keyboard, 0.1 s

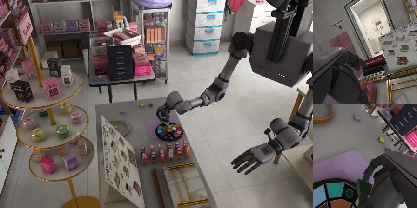R 48 1065 1310, 8 99 -10, -58 13 81, 11, tips 15 27 108, 22 62 110, 5 44 65, -12 41 58, -27 39 53. L 367 880 789, -54 84 -4, 73 50 47, 96, tips 15 12 123, 26 -105 124, 5 -106 125, -16 -106 122, -40 -102 103. Base. Camera 1102, 0 58 81, 100 0 0

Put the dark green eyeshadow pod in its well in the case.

R> a2 f2 s4 e1 x11
